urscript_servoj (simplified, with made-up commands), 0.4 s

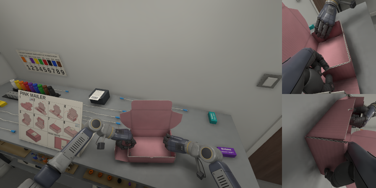R joints 64 24 -80 89 62 -48 -111, 530 -111 883, 74 5 -67, -10 100 -3, 4, tips 15 43 120, 20 62 123, 4 62 124, -13 67 122, -28 69 109. L joints 55 39 -75 78 84 -70 -58, 462 117 886, -11 -26 -96, -37 91 -20, 0, tips 16 -37 106, 19 -51 108, 7 -45 63, -10 -43 55, -21 -41 48. Torso joints 659. Base. Head 7 38. Camera 114 9 1534, 78 10 -61, 13 -99 0
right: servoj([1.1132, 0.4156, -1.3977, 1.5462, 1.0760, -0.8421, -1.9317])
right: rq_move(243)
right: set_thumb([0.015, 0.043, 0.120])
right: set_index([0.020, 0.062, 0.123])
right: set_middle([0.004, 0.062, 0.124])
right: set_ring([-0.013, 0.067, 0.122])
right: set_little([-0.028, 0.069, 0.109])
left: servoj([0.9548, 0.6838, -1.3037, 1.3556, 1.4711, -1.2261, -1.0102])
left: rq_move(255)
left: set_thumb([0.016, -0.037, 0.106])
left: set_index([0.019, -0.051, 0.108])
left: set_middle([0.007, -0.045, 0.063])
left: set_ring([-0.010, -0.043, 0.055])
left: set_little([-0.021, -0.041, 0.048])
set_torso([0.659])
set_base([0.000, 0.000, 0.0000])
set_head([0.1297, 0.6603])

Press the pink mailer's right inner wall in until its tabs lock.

right: servoj([1.1147, 0.3940, -1.4244, 1.5484, 1.0058, -0.8034, -1.9474])
right: rq_move(255)
right: set_thumb([0.019, 0.067, 0.110])
right: set_index([0.020, 0.054, 0.121])
right: set_middle([0.004, 0.050, 0.120])
right: set_ring([-0.013, 0.062, 0.122])
right: set_little([-0.028, 0.064, 0.109])
left: servoj([0.9161, 0.6938, -1.2945, 1.2946, 1.4934, -1.2337, -1.0122])
left: rq_move(254)
left: set_thumb([0.020, -0.057, 0.092])
left: set_index([0.024, -0.032, 0.092])
left: set_middle([0.007, -0.045, 0.062])
left: set_ring([-0.010, -0.044, 0.055])
left: set_little([-0.022, -0.042, 0.050])
